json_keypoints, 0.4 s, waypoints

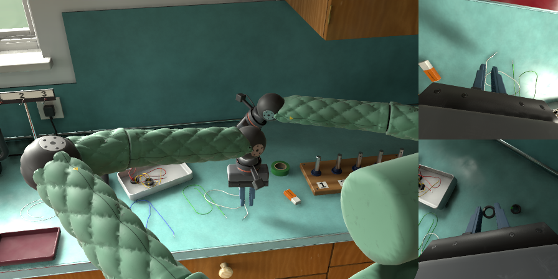R 950 -19 79, 46 49 -74, 73 -69 -1, 28. L 661 24 47, 0 0 -100, 26 97 0, 14. Camera -200 372 889, 80 -22 -56, -28 -96 -2
{"right": {"points": [894.5, -78.6, 167.2, 932.3, -2.9, 78.7, 967.0, -35.7, 78.4]}, "left": {"points": [660.9, 23.5, 167.3, 665.6, 40.2, 47.3, 656.7, 7.5, 47.2]}}

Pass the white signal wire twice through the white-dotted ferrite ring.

{"right": {"points": [894.8, -77.7, 167.4, 942.3, -12.3, 78.1, 957.4, -26.6, 78.1]}, "left": {"points": [658.5, 24.7, 140.1, 665.8, 40.4, 20.1, 651.2, 9.9, 20.0]}}
